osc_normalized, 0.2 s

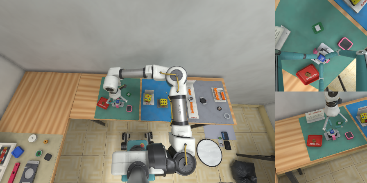R 442 143 39, 0 0 -100, -100 -5 0, 27, tips 0 -20 168, 17 10 168, -17 10 168. Camera 137 -4 912, 40 -1 -92, -3 -100 0

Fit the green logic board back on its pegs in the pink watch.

[0.107, -0.132, -0.010, 0.002, 0.003, 0.409, 0.69, 0.000, 0.000, 0.000, 0.000, 0.000, 0.000, 0.000, 0.000, 0.000]
